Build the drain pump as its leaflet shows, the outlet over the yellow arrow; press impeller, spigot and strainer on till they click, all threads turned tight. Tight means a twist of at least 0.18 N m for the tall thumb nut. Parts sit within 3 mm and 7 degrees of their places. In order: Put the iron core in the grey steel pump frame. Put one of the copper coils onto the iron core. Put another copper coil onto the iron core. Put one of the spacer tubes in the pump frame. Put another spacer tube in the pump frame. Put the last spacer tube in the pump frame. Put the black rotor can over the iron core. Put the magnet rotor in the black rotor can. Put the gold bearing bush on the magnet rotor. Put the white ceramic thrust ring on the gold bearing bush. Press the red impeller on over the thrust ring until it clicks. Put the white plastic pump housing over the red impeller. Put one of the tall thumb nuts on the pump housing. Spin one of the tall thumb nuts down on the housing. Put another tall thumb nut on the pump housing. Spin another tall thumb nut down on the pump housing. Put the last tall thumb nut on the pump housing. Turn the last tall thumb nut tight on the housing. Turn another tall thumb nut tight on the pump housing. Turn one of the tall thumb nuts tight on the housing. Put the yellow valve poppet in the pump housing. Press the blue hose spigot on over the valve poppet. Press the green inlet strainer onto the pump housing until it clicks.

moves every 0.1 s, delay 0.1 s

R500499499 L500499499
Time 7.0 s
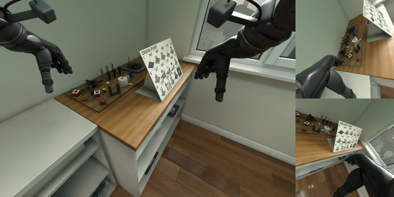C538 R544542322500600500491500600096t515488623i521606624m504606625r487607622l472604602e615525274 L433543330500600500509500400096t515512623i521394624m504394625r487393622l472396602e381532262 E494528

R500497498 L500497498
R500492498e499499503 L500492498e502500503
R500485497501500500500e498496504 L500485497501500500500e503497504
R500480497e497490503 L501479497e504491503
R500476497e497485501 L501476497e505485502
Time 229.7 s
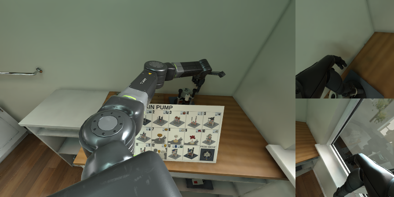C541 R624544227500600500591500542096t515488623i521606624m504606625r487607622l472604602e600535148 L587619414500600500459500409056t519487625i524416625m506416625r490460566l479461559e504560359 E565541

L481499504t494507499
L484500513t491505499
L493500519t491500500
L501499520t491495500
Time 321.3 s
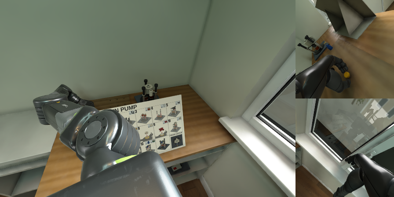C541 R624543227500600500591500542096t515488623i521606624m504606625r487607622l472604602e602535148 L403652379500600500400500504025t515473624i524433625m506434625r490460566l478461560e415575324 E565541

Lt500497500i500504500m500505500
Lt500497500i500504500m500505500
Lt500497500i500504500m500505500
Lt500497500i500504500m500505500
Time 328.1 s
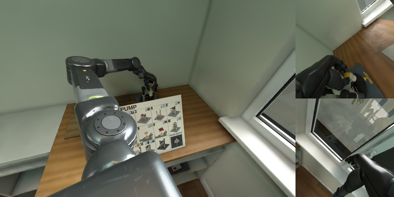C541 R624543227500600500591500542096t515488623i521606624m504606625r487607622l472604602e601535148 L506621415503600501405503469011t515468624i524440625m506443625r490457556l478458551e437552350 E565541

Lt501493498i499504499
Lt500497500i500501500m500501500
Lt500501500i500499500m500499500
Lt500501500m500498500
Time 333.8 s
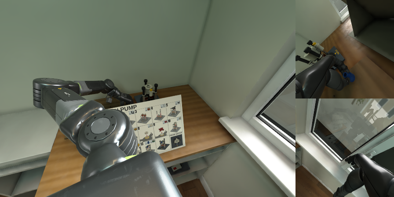C541 R624543227500600500591500542096t515488623i521606624m504606625r487607622l472604602e601535148 L465648392500600500401500485011t515469624i524443625m506442625r490459564l479460557e416563330 E565541

L502489500t502491498m500504498l501499498
L502472500t502490498r500500497l501499498
L503456500m499505498r500500497l500500498
L506447502500500499500l500500498
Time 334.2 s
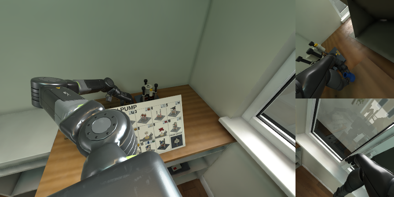C541 R624543227500600500591500542096t515488623i521606624m504606625r487607622l472604602e601535148 L466641392500600500401500485010t515469624i524444625m507443625r490459560l479459555e415558328 E565541

L514446506500497499500t502489497i498506498r500499497l500500498
L525449513500491499500t502487497i498507498m500506498l500499498
L534455518500487500500t502487496
L540459521500485500500i498508497r500499499l500499499
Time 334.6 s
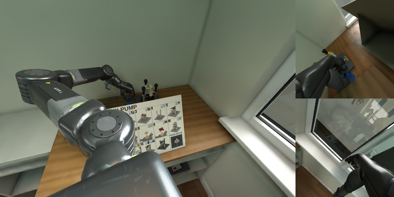C541 R624543227500600500591500542096t515488623i521606624m504606625r487607622l472604602e602535148 L470624395501600500402501480010t515468624i524443626m506443625r490459558l479459552e414552328 E565541

L541461521500485500500m500506497
L542462522500485499500
L542461522500485499500r499499499
L541461521500485499500
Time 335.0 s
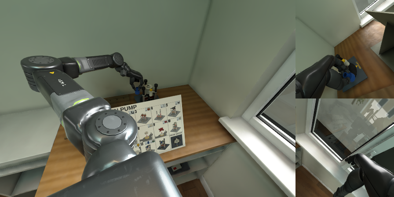C541 R624543227500600500591500542096t515488623i521606624m504606625r487607622l472604602e601535148 L485608404501600500408501461009t515468624i524444625m506444625r490458557l478458551e420545334 E565541

L541466521501485499500
L540475521501484499500
L532495517501487499500
L519521509
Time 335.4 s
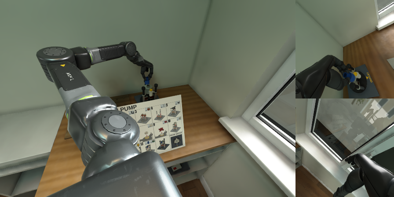C541 R624543227500600500591500542096t515488623i521606624m504606625r487607622l472604602e601535148 L503594414502600501419502441009t515468624i524444625m506444625r489457556l478458551e431542344 E565541

L507536502
L501535499
L500523499
L500510499
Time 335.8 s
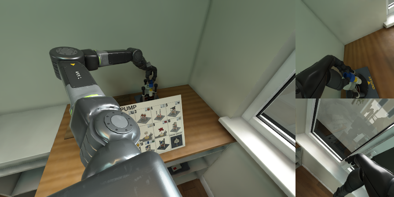C541 R624543227500600500591500542096t515488623i521606624m504606625r487607622l472604602e601535148 L506606415502600501421503438009t515468624i524444625m506444625r489457556l478458551e432543345 E565541

hold
hold
hold
L500499499
L500501500500500501500
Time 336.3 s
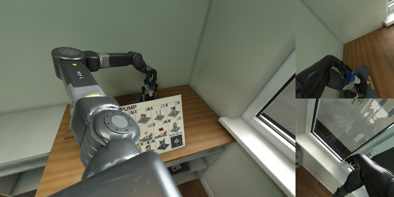C541 R624543227500600500591500542096t515488623i521606624m504606625r487607622l472604602e601535148 L506609415503600502421503438009t515468624i524444625m506444625r489457556l478458551e433544346 E565541

L501503500500500502500
L501504500
L501505499
L501505499
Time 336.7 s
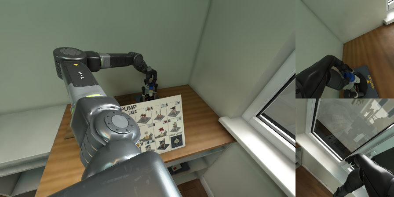C541 R624543227500600500591500542096t515488623i521606624m504606625r487607622l472604602e601535148 L506610415501600502421502438009t515468624i524444625m506444625r489457556l478458551e434544346 E565541

L501505499
L500504499
L500504499
L501504499
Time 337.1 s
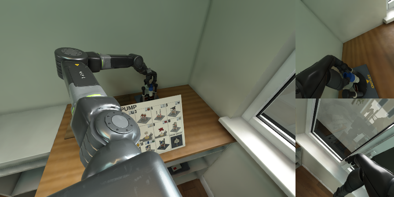C541 R624543227500600500591500542096t515488623i521606624m504606625r487607622l472604602e601535148 L506613415501600502421502438009t515468624i524444625m506444625r489457556l478458551e434544347 E565541

L501505499
L501505499
L500505499
L500504499
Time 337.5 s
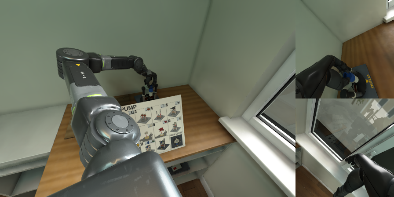C541 R624543227500600500591500542096t515488623i521606624m504606625r487607622l472604602e601535148 L506615415501600502421502438009t515468624i524444625m506444625r489457556l478458551e435545347 E565541

L500503499
L501502499
L501499499
hold
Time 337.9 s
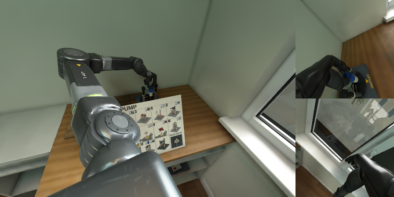C541 R624543227500600500591500542096t515488623i521606624m504606625r487607622l472604602e601535148 L506616416501600502421502438009t515468624i524444625m506444625r489457556l478458551e435545348 E565541

hold
hold
L500499499
hold
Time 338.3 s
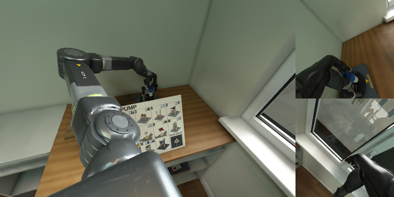C541 R624543227500600500591500542096t515488623i521606624m504606625r487607622l472604602e601535148 L506616415501600502421502438009t515468624i524444625m506444625r489457556l478458551e435545347 E565541

Lt504486496m499507497
Lt504481494i498509497m499509495
L500500499t504480493
L501503499t503480493i498511496m500509495
L501505499
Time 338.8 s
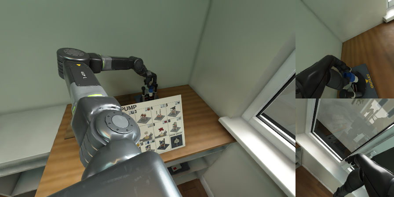C541 R624543227500600500591500542096t515488623i521606624m504606625r487607622l472604602e601535148 L506616416501600502421502438008t516467624i524444626m506445624r489457556l478458551e435545347 E565541

L501508499
L500511498
L500513498
L500514499
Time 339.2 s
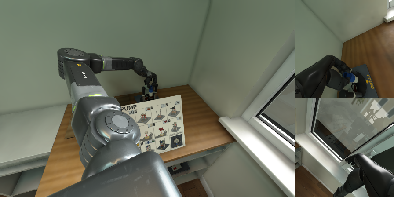C541 R624543227500600500591500542096t515488623i521606624m504606625r487607622l472604602e601535149 L507616416502600503422503438008t516468624i525445625m506445624r489457556l478458551e435545348 E565541

L500514499t501479493i497510496m499507497
hold
L500509499
L500504499
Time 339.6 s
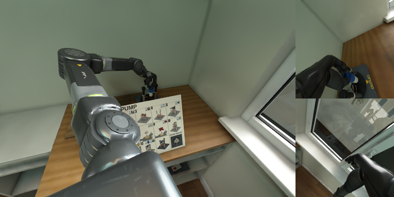C541 R624543227500600500591500542096t515488623i521606624m504606625r487607622l472604602e601535149 L507616417502600503422504438008t515468624i524445625m505445624r489457556l478458551e435545349 E565541

L500500499
L500497499
L501496499
hold
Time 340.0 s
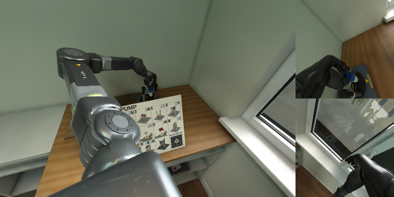C541 R624543227500600500591500542096t515488623i521606624m504606625r487607622l472604602e601535148 L506616415501600502421502438008t515467624i524444625m505445624r489457556l478458551e435544347 E565541

L501496499501500500500
hold
hold
L501498499
